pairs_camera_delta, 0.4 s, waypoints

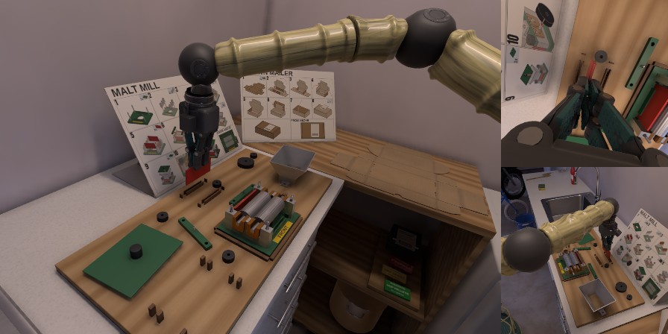R -132 -18 679, -11 85 51, 84 35 -41, 3. Base. Camera 1363, 9 -86 -50

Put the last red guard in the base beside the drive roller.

position x=+133 y=+22 z=-91 rotation rx=+8.6 ry=-4.1 rz=+9.6 grip=-3 | base forward=+0 left=+0 turn_left=+0.0
